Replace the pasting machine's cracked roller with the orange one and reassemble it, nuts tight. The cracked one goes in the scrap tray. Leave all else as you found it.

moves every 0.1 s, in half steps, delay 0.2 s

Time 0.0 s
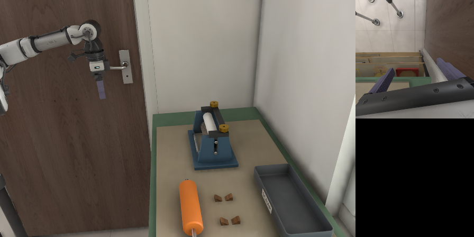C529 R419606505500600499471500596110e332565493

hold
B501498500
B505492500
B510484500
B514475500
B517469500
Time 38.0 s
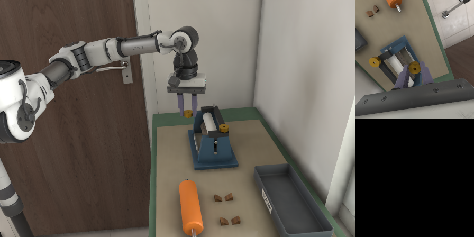C529 R500605448500600500404500528028e414562473

R455510443499598503500e482506503
R463522452500600500500e490526502
R474534463500600500500e493536503
R481542473501600502500e497538503
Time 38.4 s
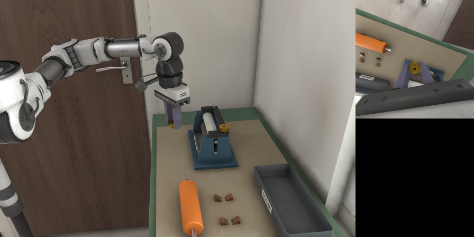C529 R489606435500600500448500586028e409560474

R488552486501598502500
R493560494500598500500e497536497
R497564499500600500500e495534498
R498566501500600500500e495532498
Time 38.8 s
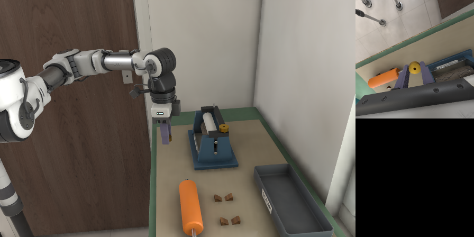C529 R485615428500600500520500598028e408568474

R500566500500600500500e494526500
R500564500502596499500e496518500
R500556500502584499500
R500544500500568500500
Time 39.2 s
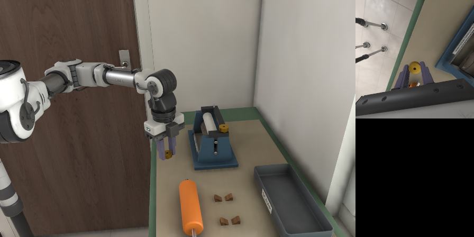C529 R484629428500600500581500558028e407575474

R500532500500544500500
R500524500500524500500
R500518500500510500500
R500516500500504500518
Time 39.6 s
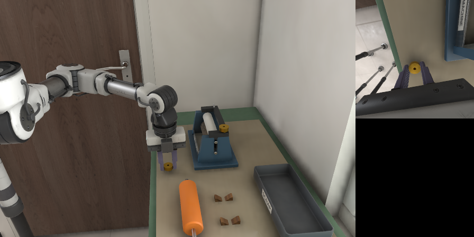C529 R485640428500600500599500511028e406579473

R500510500
hold
hold
hold
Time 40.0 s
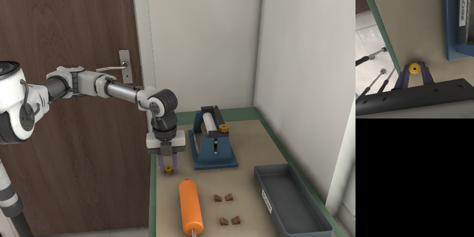C529 R485642428500600500600500506028e406580473

hold
hold
hold
R500482500
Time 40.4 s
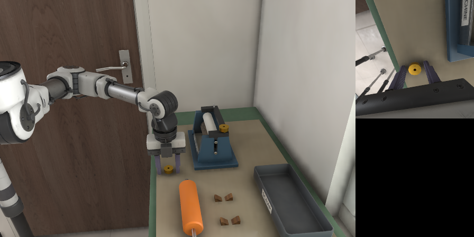C529 R484643428500600500600500506046e406580473

R500462500500502500500
R500438500500510500500
R500416500500522500500e503454503
R502398499500532500500e504442505
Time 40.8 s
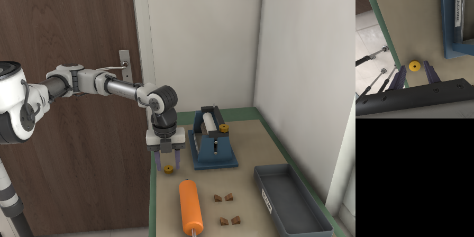C529 R484638428500600500600500505046e406578473

R504392500500540500500e509440501
R520394503500552500500
R542402509500564500500
R572438514500572500500
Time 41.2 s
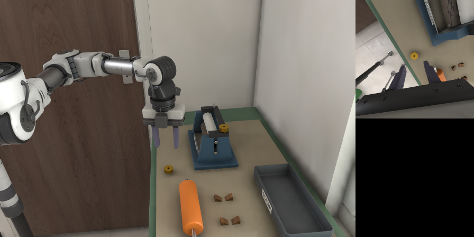C529 R485615428500600500598500479046e407567474

R600466522502576499500e581486487
R611488524502576499500e589488479
R611496524502574499500e587494475
R605500524502568499500e580500474
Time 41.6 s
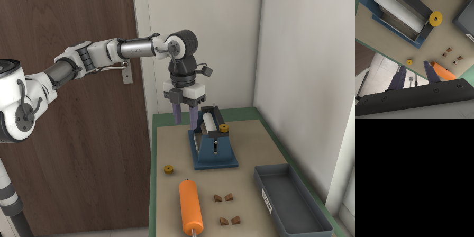C529 R502603432500600500572500431046e420561472

R593502521502560499500e569498474
R567504516502544499500
R544502512502530499500
R522502506
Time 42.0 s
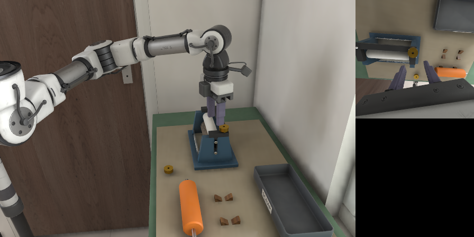C529 R523603436500600500532500405046e438560467

R507502501501504497500
hold
hold
hold
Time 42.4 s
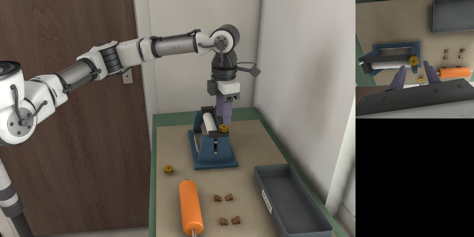C529 R527603437500600500523500403046e442560465

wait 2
R501502502500504500496
R501504502500510500500
R503506501500518500500
R503508501500526500500
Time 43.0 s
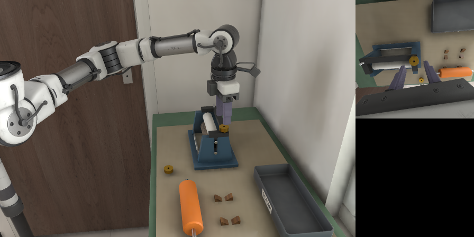C529 R527603438501600500521500402046e442560465

R501510502501530502500
R501512502501530502500
R501512502500528500500e498502501
R501514502500524500500
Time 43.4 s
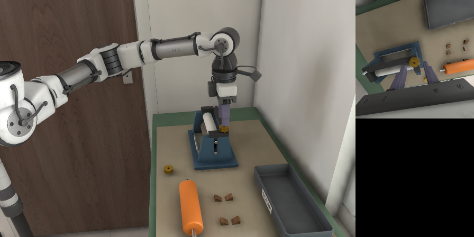C529 R527605438500600500502500400042e443562465

R501518502500518500500
R502524499500510500500
R500526500
R500524500
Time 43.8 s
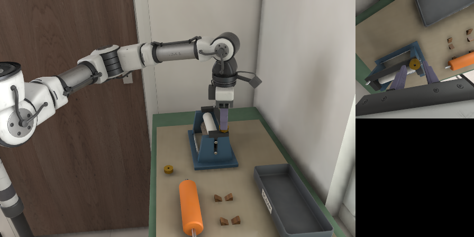C529 R527609438500600500486500401042e442563465

R501514502
hold
R500500500
R500500500500500500476
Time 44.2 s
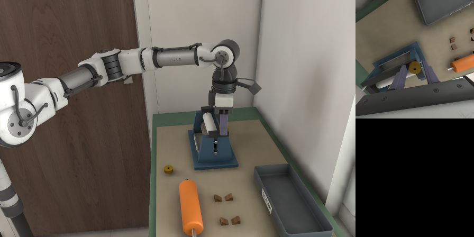C529 R528613438500600500485500401042e442566465

R500500500
hold
hold
hold
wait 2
